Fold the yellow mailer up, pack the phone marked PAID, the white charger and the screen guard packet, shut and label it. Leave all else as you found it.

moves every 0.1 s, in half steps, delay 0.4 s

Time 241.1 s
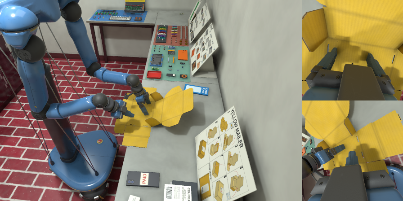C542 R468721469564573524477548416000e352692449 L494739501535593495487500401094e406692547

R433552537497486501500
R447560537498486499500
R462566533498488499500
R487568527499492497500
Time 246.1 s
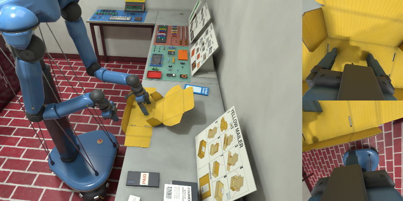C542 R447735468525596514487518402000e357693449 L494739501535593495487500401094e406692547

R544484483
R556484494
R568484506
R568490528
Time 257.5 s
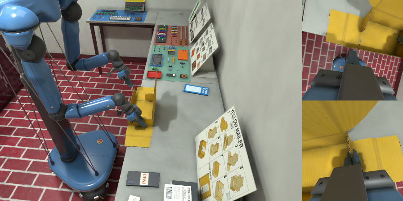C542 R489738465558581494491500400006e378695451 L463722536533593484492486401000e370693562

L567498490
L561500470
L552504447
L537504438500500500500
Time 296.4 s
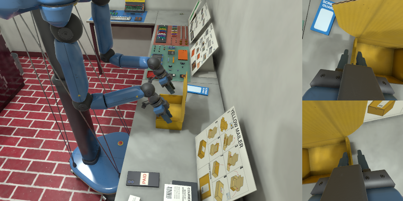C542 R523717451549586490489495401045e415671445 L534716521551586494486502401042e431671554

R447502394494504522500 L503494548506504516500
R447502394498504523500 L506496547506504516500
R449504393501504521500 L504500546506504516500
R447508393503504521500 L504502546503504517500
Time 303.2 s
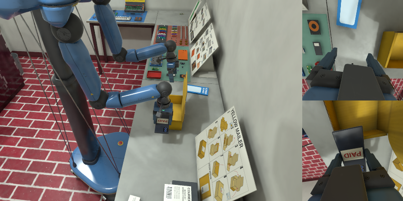C542 R516718458500600499599500489073e438670448 L537715553514599496473500404094e450670553

R536498595
R523498562
R510498525
R503498504 L498498499
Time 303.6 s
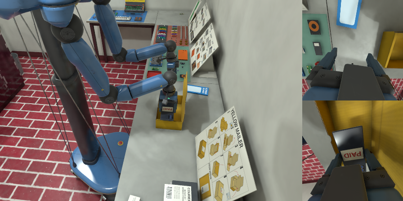C542 R525718481500600500599500489073e449666455 L537715553514599496473500404094e450670553

R500496500500502500500
hold
R500498500
hold
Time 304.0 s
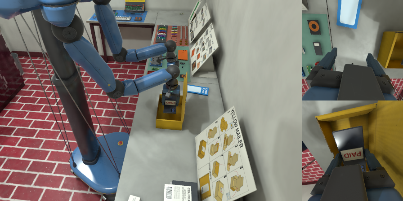C542 R528718489500600500599500488073e454664459 L537715553514599496473500404094e450670553

hold
R501534498
R502570496500502500500
R502590496
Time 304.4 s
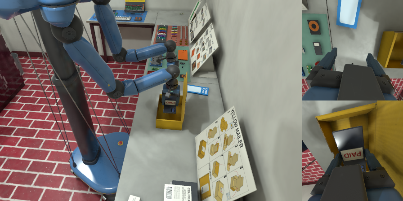C542 R528718489500600500599500488073e454664459 L537715553514599496473500404094e450670553

R501588498
R498562499
R497532501501500498513
R499510502
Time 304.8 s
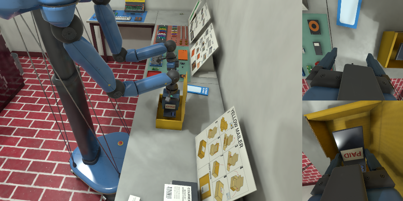C542 R528731489499600500599501487073e455664459 L537715553514599496473500404094e450670553

hold
R500498500
hold
hold
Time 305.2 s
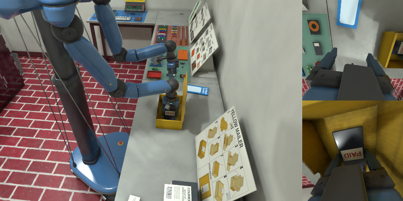C542 R528740489500600500599500487073e456663460 L537715553514599496473500404094e450670553

hold
hold
R499456497
R498414495
R499400493
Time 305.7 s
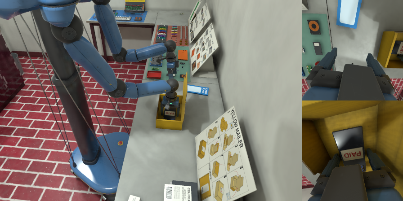C542 R528740489500600500599500487086e456663460 L537715553514599496473500404094e450670553

R495406487500504500476
R481442447502516496500
R465482401503528493500
R456500379503536490500
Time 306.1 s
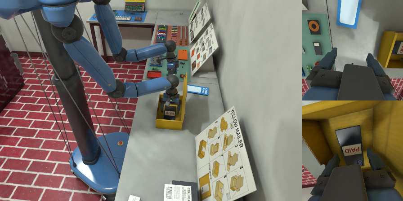C542 R528728488500600500599500487086e454664458 L537715553514599496473500404094e450670553

R453500375502540492500
R453500377501542494500
R454502378500544496500
R456502379499546497500
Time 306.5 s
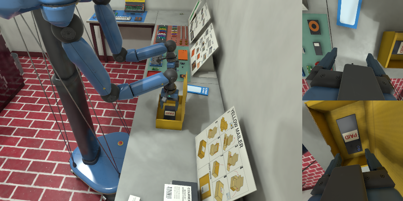C542 R523718474505600502596496472062e441669450 L537715554514599496473500404094e450670553

R455502376498548499500
R455502376498550499500
R453502375500552500500
R453500377500552500500
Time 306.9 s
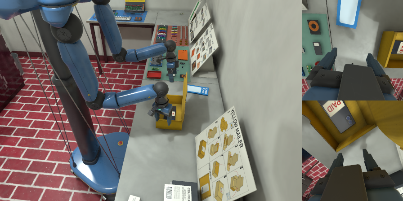C542 R514718447510599501582492443062e428671445 L537715553514599496473500404094e450670553

R453500375498552499500
R453502375498552499500
R453502377498552499500
R453506377499552502500
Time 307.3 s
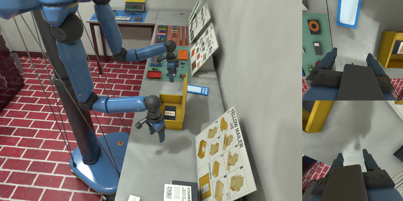C542 R504718420510599498556493417062e422671445 L537715553514599496473500404094e450670553

R453514377501548503500
R452520379504546506500
R451524381505544507500
R454524384509540509500
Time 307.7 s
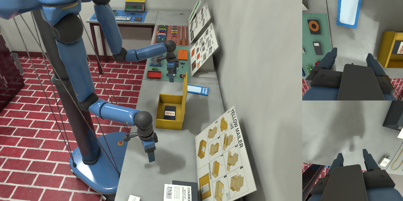C542 R494719394510599494520492402062e425671442 L537715553514599496473500404094e450670553

R456522397509536509500
R472514433505522507500
R487506472503510504500
R495500491
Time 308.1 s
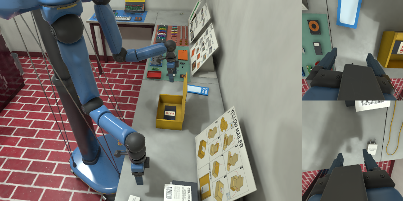C542 R485723368504600496487497401062e433669430 L537715553514599496473500404094e450670553

hold
hold
hold
hold
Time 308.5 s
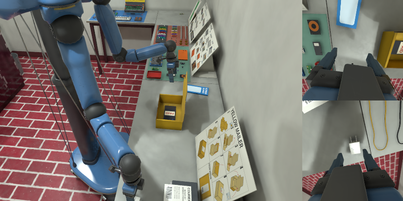C542 R480726356500600501473501404062e436667422 L537715553514599496473500404094e450670553

hold
R500500500
R500502500
hold
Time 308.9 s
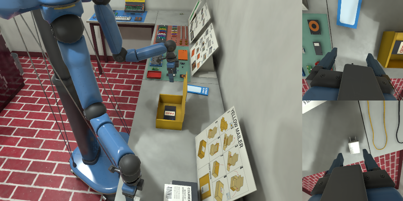C542 R480726355500600501473501404062e436667422 L537715553514599496473500404094e450670553

hold
hold
R498532495
R495562491500502500500
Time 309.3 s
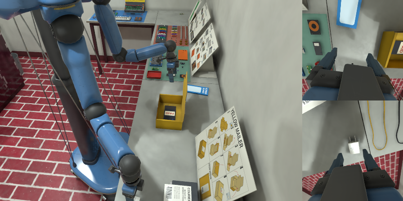C542 R480726355500600501473501404062e436667422 L537715553514599496473500404094e450670553

R496560494
R499542497
R500526500
R500514500
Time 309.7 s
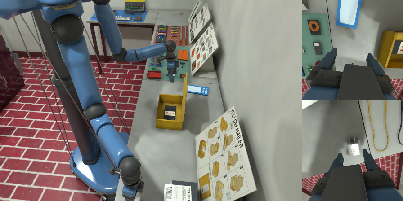C542 R479733354500600501472501404062e437666421 L537715553514599496473500404094e450670553

hold
R500500500
R500500500500500500460
R500500500500500500460
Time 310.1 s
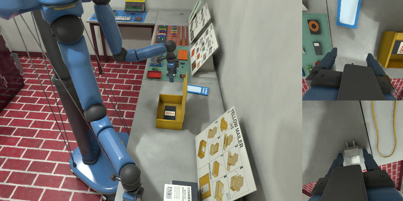C542 R479740354500600501472501404062e437666420 L537715553514599496473500404094e450670553

R500500500500500500460
hold
R499500502500500500460
R499498502500500500460
R500498500500500500490
R500500500500500500490
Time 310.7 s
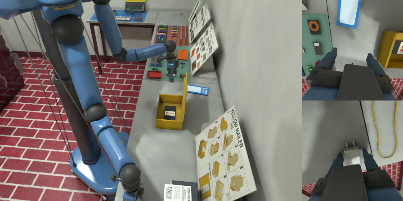C542 R479740354500600501472501404054e437666420 L537715553514599496473500404094e450670553

R498500499500500500490
hold
hold
hold
hold
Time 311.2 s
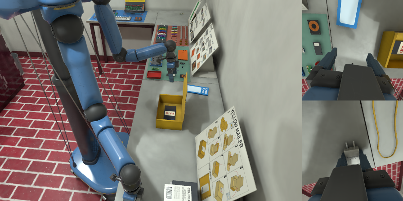C542 R479740354500600501472501404039e437666420 L537715553514599496473500404094e450670553

hold
R507460517
R515424538
R524426565
R533446589500500500500
R537466602
R539480608
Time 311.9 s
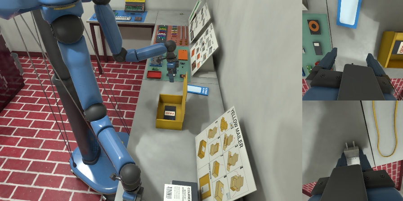C542 R480735356500600500472500404039e436667424 L537715553514599496473500404094e450670553

R541488609
R541490609
R541490609
R540490610
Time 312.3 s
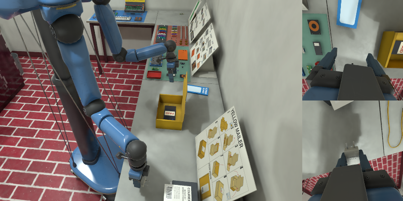C542 R487724376500600499472499404039e432670435 L537715553514599496473500404094e450670553

R540490610
R540488610
R540488610
R540490610
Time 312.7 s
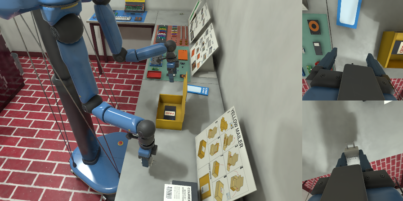C542 R496722399500600499472499404039e428671442 L537715553514599496473500404094e450670553

R542492611
R540494610
R540496610
R539498612
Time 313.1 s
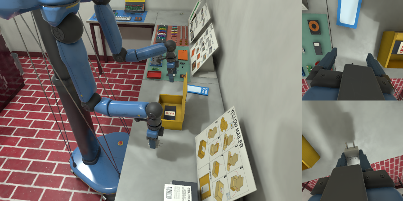C542 R504719423500600499472499404039e428671444 L537715553514599496473500404094e450670553

R541500613
R539500612
R539500612
R540500610
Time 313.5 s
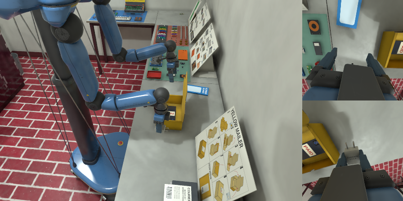C542 R513718447500600500472499404039e435670446 L537715553514599496473500404094e450670553

R539498608
R535498599
R522498564
R508498528
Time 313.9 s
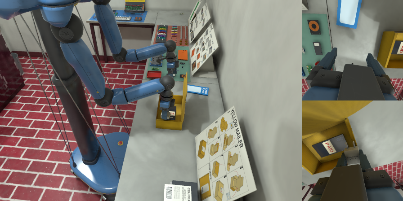C542 R521718471500600500472500404039e446668453 L537715553514599496473500404094e450670553

R501500507
hold
hold
hold
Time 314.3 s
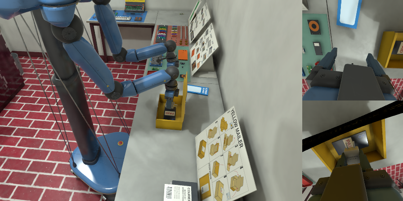C542 R527718488500600500472500404039e453664458 L537715554514599496473500404094e450670553

R502534501
R504570500
R503578499
R501568498
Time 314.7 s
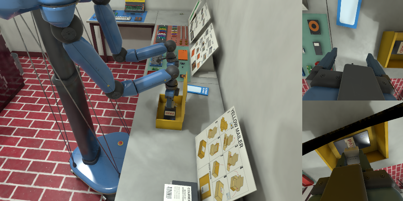C542 R527718489500600500472500404039e453664458 L537715553514599496473500404094e450670553

R500546500
R500524500500500500513
R500510500
R500502500
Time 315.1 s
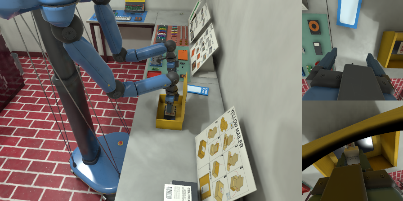C542 R528732489500600500472500404039e454664459 L537715553514599496473500404094e450670553

hold
hold
hold
R499462497
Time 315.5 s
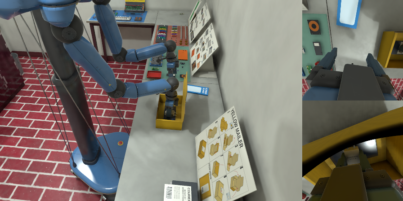C542 R528737489500600500472500404050e455664459 L537715553514599496473500404094e450670553

R497426496
R498412495
R498416490503496499488 L503500499
R495440464510478498500 L522506500
R493464437516460499500 L542512500
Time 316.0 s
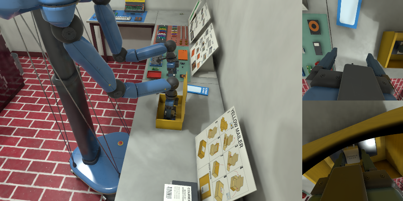C542 R528732488500600500472500404052e454664458 L537715553514599496473500404094e450670553

R492474425520452496500 L551514500
R492474425520450492500 L552514498
R493470428518450486500 L551514500
R498462430516448481500 L551514500
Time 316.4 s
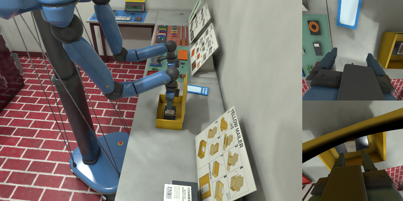C542 R527717483501600505483506402045e450666454 L540716554514599496473500404094e455669553

R502454436514448476500 L550514502
R507450439513448473500 L551514500
R512448439510446469500 L551514500
R515446441507444468500 L551514500
